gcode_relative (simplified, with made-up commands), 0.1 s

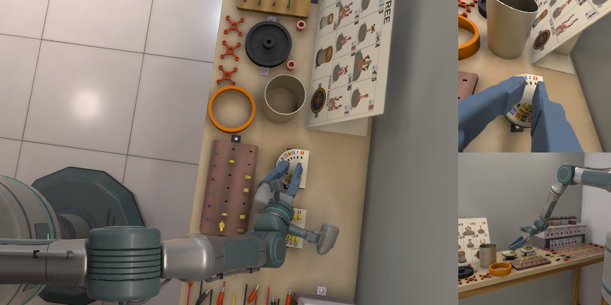R 716 276 78, 26 77 -59, 96 -22 14, 15. Base. Camera 559 135 1301, 0 13 -99, 99 13 1

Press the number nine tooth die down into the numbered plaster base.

G91 G1 X1.4 Y0.1 Z3.0 A0.0 B0.0 C0.0 S16.6
